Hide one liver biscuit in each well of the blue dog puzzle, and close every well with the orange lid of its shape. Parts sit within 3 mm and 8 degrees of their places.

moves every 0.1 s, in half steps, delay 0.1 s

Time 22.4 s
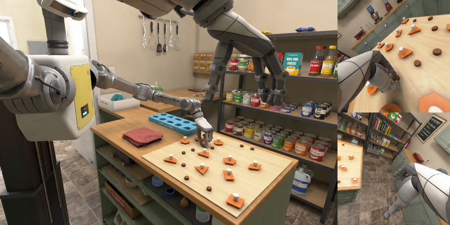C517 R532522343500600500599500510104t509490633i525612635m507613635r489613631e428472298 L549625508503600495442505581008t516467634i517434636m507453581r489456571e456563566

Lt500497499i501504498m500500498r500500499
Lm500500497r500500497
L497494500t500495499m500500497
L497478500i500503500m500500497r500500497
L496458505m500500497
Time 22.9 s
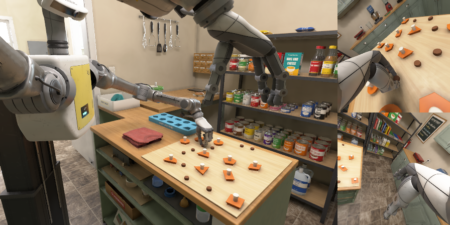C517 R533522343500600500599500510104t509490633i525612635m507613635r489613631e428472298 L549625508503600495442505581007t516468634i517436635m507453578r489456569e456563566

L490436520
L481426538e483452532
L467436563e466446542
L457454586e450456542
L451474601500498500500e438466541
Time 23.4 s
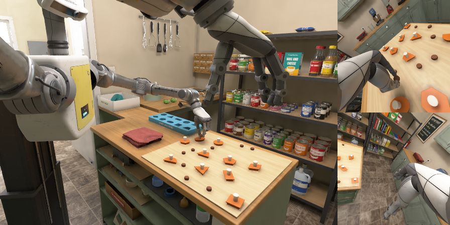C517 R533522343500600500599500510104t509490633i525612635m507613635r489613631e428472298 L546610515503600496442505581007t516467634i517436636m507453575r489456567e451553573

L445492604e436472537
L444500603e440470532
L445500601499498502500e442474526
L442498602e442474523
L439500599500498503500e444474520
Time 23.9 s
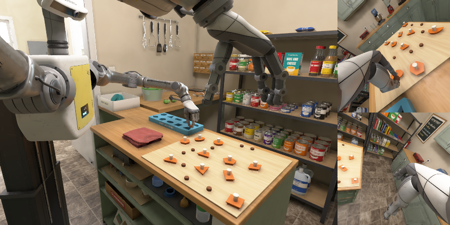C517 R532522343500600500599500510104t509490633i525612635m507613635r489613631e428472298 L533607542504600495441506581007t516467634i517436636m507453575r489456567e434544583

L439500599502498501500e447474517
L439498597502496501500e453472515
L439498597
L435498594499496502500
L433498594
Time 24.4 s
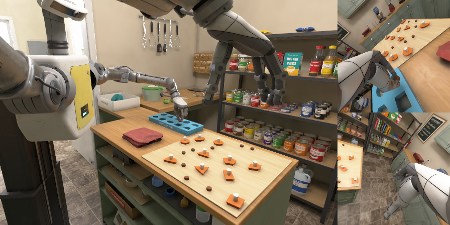C517 R532522343500600500599500510104t509490633i525612635m507613635r489613631e428472298 L518607568504600496439506579007t516467634i517436636m507453575r489456567e419536588

L433500594502496501500
L432500592502496501500
L431498590e473480502
L429498589500498503500e479482501
L429498589e482486501
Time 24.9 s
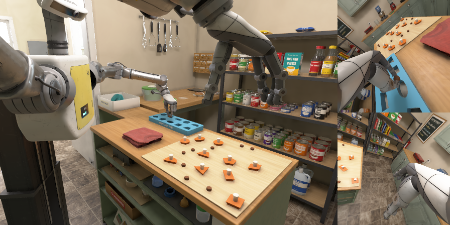C517 R532522343500600500599500510104t509490633i525612635m507613635r489613631e428472298 L501607593504600496437506577007t516467634i517436636m507453575r489456567e408530590

L430500582500498503500
L433498577502496501500
L439502569
L444506560
L452514549
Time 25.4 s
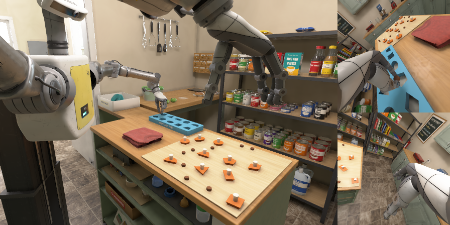C517 R532522343500600500599500510104t509490633i525612635m507613635r489613631e428472298 L484608615504600496435505575007t516467634i517436636m507453575r489456567e403528590

L461524541
L472528529
L482528517500498500500
L490524507
L494518501
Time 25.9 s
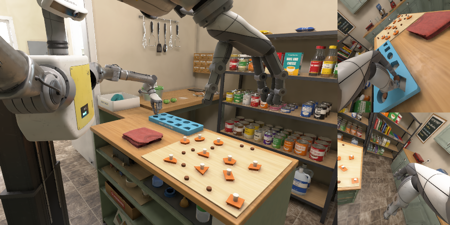C517 R532522343500600500599500510104t509490633i525612635m507613635r489613631e428472298 L475614625504600496434506575007t516467634i517436636m507453575r489456567e404535590

L497508498502500501500
hold
hold
hold
hold
hold
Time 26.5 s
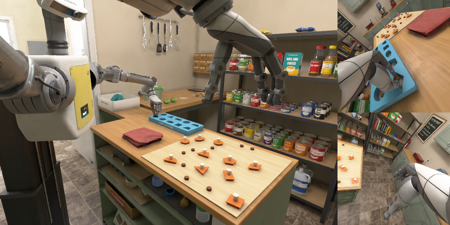C517 R532522343500600500599500510104t509490633i525612635m507613635r489613631e428472298 L475617625503600496434505575007t516467634i517436636m507453575r489456567e405537590

L498496496
hold
L500496497
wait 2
L498508496
L500518497
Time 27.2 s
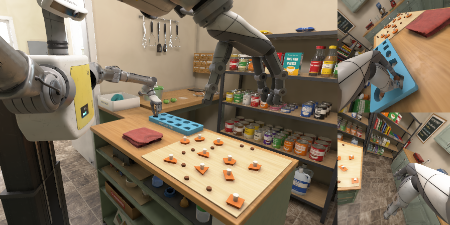C517 R532522343500600500599500510104t509490633i525612635m507613635r489613631e428472298 L475617625503600496434505575007t516467634i517436636m507453575r489456567e405537590

L498522499
L498516499
L497508498
hold
hold
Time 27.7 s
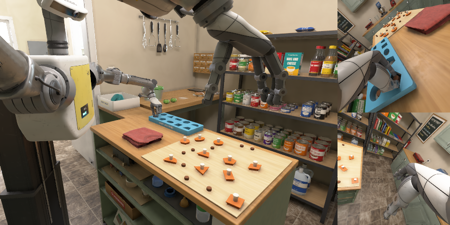C517 R532522343500600500599500510104t509490633i525612635m507613635r489613631e428472298 L475621625503600496434505575006t516466634i517435636m507453575r489456567e406540589

hold
L498496499t500499500i500502499
Lt500500499i500501500
L498494499t500501500i500499500
hold
L498494499t500502501i500499500
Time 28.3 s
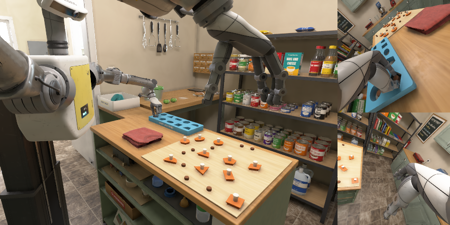C517 R532522343500600500599500510104t509490633i525612635m507613635r489613631e428472298 L475621625503600496434505575007t516467634i517434636m507453575r489456567e406540589

L498494499t500503500i500499500
L498492499t499505500i499497499
L498488499
L498476499t499506501i500498500
L498464499e498472503
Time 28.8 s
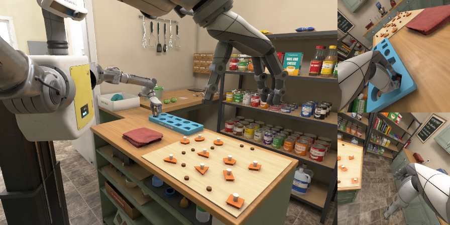C517 R532522343500600500599500510104t509490633i525612635m507613635r489613631e428472298 L475619625503600496434505575011t515469633i516431635m507453575r489456567e405539589

L500454497
L498452496t500499500i499499500m500500502r500500502
L498462496t501497500r500500503
L497476498t501496500i500499500m500500502r500500503
L498488499m499500502r500500502
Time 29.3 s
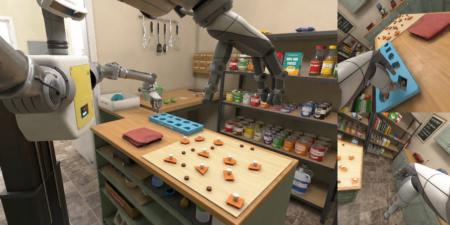C517 R532522343500600500599500510104t509490633i525612635m507613635r489613631e428472298 L475609625503600496434505575013t515471634i516430636m507453577r489456569e403531590

L498494499m499500502
Li500501499m500500502r500500501
Lm500500502
L498498496t500499500i500504500
L500506497502498501500t501495500i500504500
L504516498502496501500i500504500
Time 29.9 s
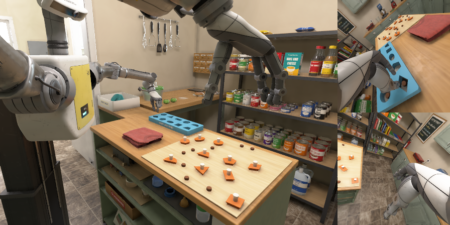C517 R532522343500600500599500510104t509490633i525612635m507613635r489613631e428472298 L475609625503600496434505575010t515469634i517431635m507454580r489456571e403531590

L504520498503494502500t501495500i501506500
L504522498504494501500t501496500
L501522498505492504500t501496500i501505500
L500522497503492502500t500496500i500506500
L498518496t501496500i500505500
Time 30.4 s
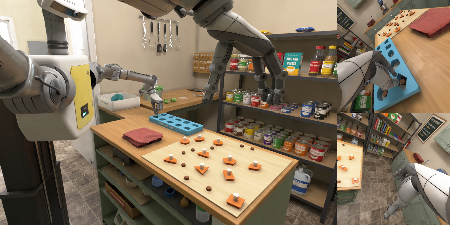C517 R532522343500600500599500510104t509490633i525612635m507613635r489613631e428472298 L476615625501600499430502571000t517461634i518439636m507453580r489456571e403533590

L497518498t500496500i500505499
L498514499502500501500t501496500
L500512497t500496500i500502500
L500508497t500497499i501504499m500500499r500500499
L498508499501500498500t500497499i501506499m500500497r500500497
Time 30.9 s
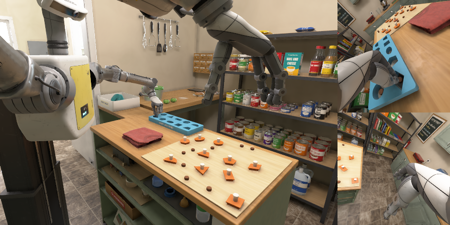C517 R532522343500600500599500510104t509490633i525612635m507613635r489613631e428472298 L476619625500600500429500570000t517457635i518443636m507453580r489456571e404536590

Lt500496498
L497500498m500500497r500500497
Lm500500498
Lt500496499m500499498
hold
L500504497m500500499r500499499
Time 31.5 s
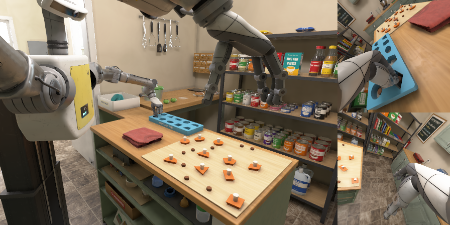C517 R532522343500600500599500510104t509490633i525612635m507613635r489613631e428472298 L476621625501600500429500570000t517457634i518444636m507453575r489456567e404537590

L500510497
L497510498
hold
L492500501
L490500503
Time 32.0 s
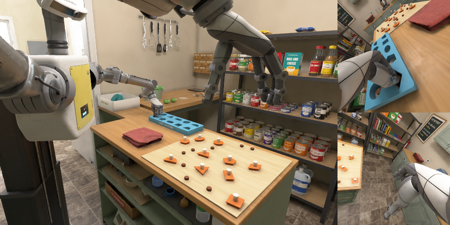C517 R532522343500600500599500510104t509490633i525612635m507613635r489613631e428472298 L476623625501600500429501570000t517457634i518444636m507453575r489455566e404539589

L490500503
L494496501
L496484499
L498468499e500472503
L498444499
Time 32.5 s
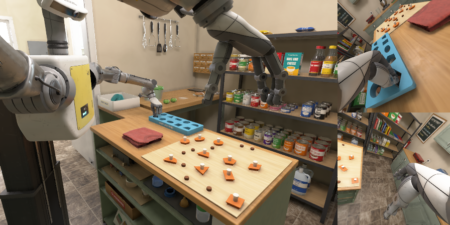C517 R532522343500600500599500510104t509490633i525612635m507613635r489613631e428472298 L475622626501600500429500570000t517457634i518444636m507453575r489455566e403538590

L500430497
L495444496
L497466498
L498486499
hold
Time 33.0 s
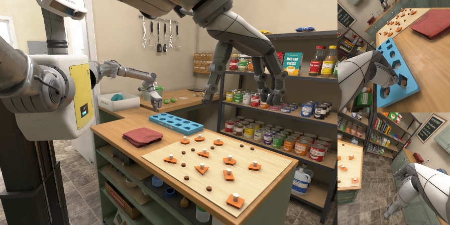C517 R532522343500600500599500510104t509490633i525612635m507613635r489613631e428471298 L475609626501600500429500570000t517457634i518444636m507453575r489455566e401528590

hold
L497496498
L498496493
L506496479t500502499i500498500m500500501r500501501
L516498459t498512500i499487501m500500504r500501503
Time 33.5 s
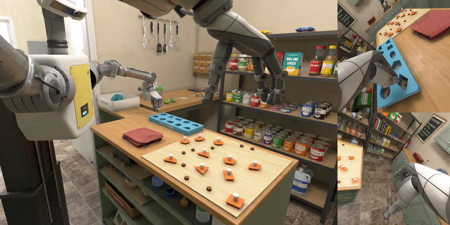C517 R532522343500600500599500510104t509490633i525612635m507613635r489613631e428471298 L475609625500600500429500570000t517457634i518444636m507453575r489455566e401527590

L527496435500502500500t497518500i498476501m500500505r500501505
L536496414t497516500i498481499m500500504
L543496402498502499500i499490499
L545496396498504499500e504478498
L544498393i500499500
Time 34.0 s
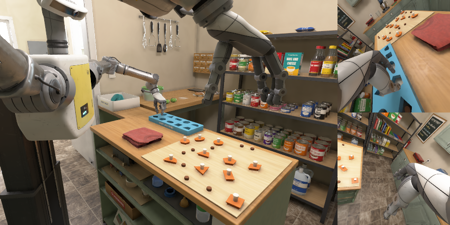C517 R532522343500600500599500510104t509490633i525612635m507613635r489613631e428471298 L484609606500600500430500571021t514475634i516423635m507453580r489457571e399522590

L547496393498504499500
L547498393498506499500
L547496393500508497500
L546496394498508496500
L546496394498508496500
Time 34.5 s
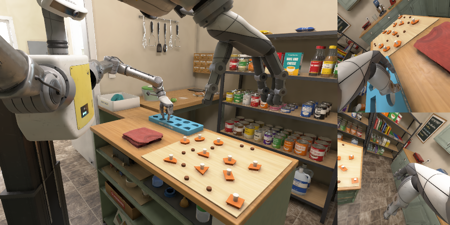C517 R532522343500600500599500510104t509490633i525612635m507613635r489613631e428471298 L496609578500600500434500575023t514476634i516422635m507453580r489457571e403521590

L546498394497508498500
L546498394498508499500e544536498
L546498394498510499500
L547496393500510497500
L544498393498508496500
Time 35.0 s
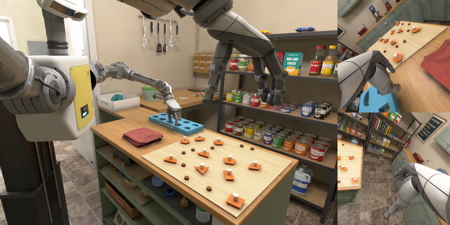C517 R532522343500600500599500510104t509490633i525612635m507613635r489613631e428472298 L509609550501600498440502580023t514476634i516422635m507453580r489457571e413530590

L544498393497508498500
L545498396498508499500
L545498396498508499500
L544498400500506497500
L540498405500506497500
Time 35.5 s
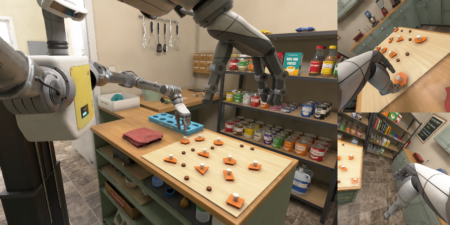C517 R533522343500600500599500510104t509490633i525612635m507613635r489613631e428472298 L521609522501600497446503584023t514476634i516422635m507453580r489457571e429545585

L537498412
L534498423498504499500
L528502434
L524504443498502499500
L518510453
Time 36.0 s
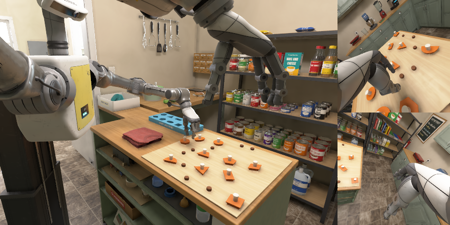C517 R533522343500600500599500510104t509490633i525612635m507613635r489613631e428472298 L530609502501600497449504586023t514476634i516422635m507453580r489457571e445555576

L514514465
L506516482
L499516494
hold
L497502500
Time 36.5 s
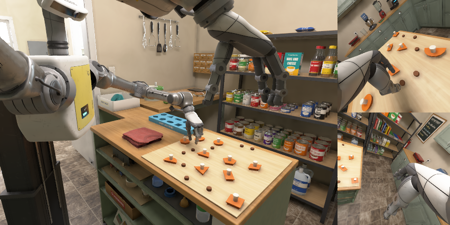C517 R533522343500600500599500510104t509490633i525612635m507613635r489613631e428472298 L533613495502600496449504586023t514476634i516422635m507453580r489457571e450560572

hold
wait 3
L498498503
hold
hold
hold
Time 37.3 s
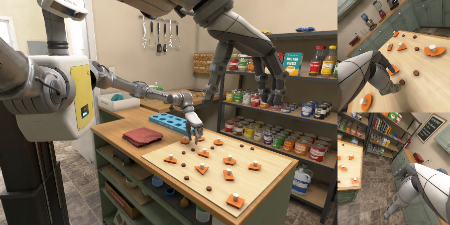C517 R533522343500600500599500510104t509490633i525612635m507613635r489613631e428472298 L533613496502600496449504586023t514476634i516422635m507453580r489457571e450560572

L499522502t501497500i500503500
L500544503500502497500t501495500i500505500
L502552501
L500544500t501496500i500505500
L498528499t501497500i500505500
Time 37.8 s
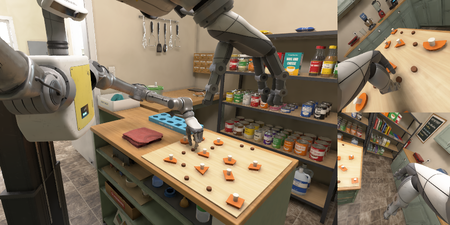C517 R533522343500600500599500510104t509490633i525612635m507613635r489613631e428472298 L533622496503600496450505586016t515472634i517427636m507453580r489457571e449564570

L496514499t501497500i500505500
Lt501497500i500505500
Lt500497500i500505500
L500498500t500497500i500506500
Lt500497500i500506500
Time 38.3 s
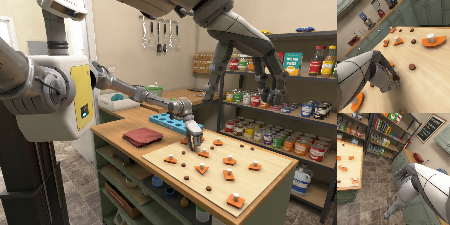C517 R532522343500600500599500510104t509490633i525612635m507613635r489613631e428472298 L533625496503600496450505586008t516467634i517434636m507453580r489457571e449566569

Lt500499500i500503499
Lt500497499i500503498m500500498r500500498
L497496500t500496499m500500497r500500497
L497482500500498500500t501494499i501504499m500500496r500500497
L499462504500492500500m500500497r500499497
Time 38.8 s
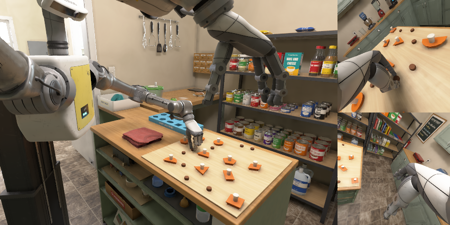C517 R533522343500600500599500510104t509490633i525612635m507613635r489613631e428472298 L533624495503600496450505586007t516468634i517436635m507453578r489456569e449566569

L501442516500480500500
L504432534500468500500
L509436560500462500500e475468526
L512450583500460500500e471464528
L514470597500460500500
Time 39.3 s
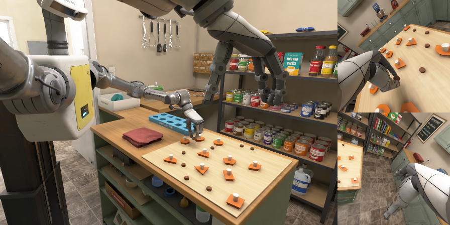C517 R532522343500600500599500510104t509490633i525612635m507613635r489613631e428472298 L535610505504600497430505572007t516467634i517435636m507453576r489455567e445560574

L512486603500460500500
L508496607500460500500
L504498606500460500500
L500500606500460500500
L497500606501460498500
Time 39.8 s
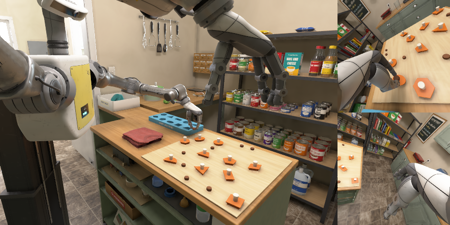C517 R533522343500600500599500510104t509490633i525612635m507613635r489613631e428472298 L538607532504600498409505542006t516467634i517435636m507453576r489455567e435555580

L491498607501460498500
L487498606503460500500
L482500602502460501500
L479500603500460500500
L474498603501460498500
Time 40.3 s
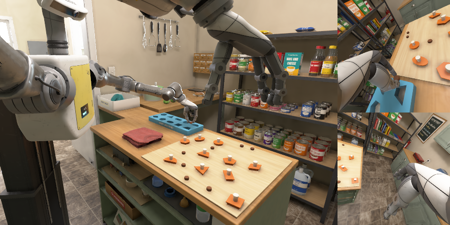C517 R532522343500600500599500510104t509490633i525612635m507613635r489613631e428472298 L536607560504600499400504507006t516467634i517435636m507453576r489455567e424552584

L468498601503460500500
L465498599502460501500
L460500598502460501500
L456498597503460500500
L451500593503460500500
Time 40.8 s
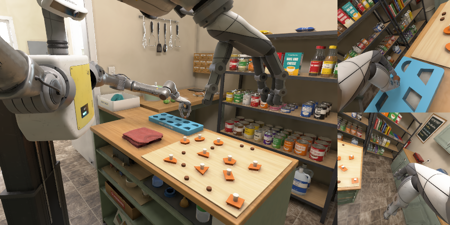C517 R532522343500600500599500510104t509490633i525612635m507613635r489613631e428472298 L528607586504600501404504471006t516467634i517435636m507453576r489455567e414550587

L448498591500460500500
L447498588500460500500
L448500581502460501500e478488503
L450500572502458501500
L451504563502458501500
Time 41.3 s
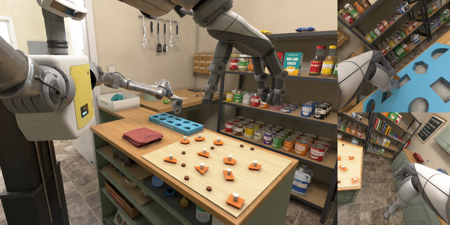C517 R532522343500600500599500510104t509490633i525612635m507613635r489613631e428472298 L515607610504600502421504439006t516467634i517435636m507453576r489455567e405546588

L454510553502460501500
L462518544502460501500
L469524534502460501500
L477526523502460501500
L485528513500462500500
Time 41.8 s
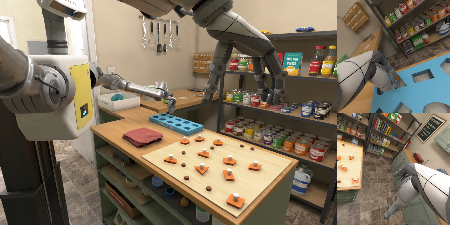C517 R532522343500600500599500510104t509490633i525612635m507613635r489613631e428472298 L506611623502600503449504414006t516467634i517435636m507453576r489455567e402549587

L492524504502470501500
L498518499502482501500
L500510497502492501500
hold
hold
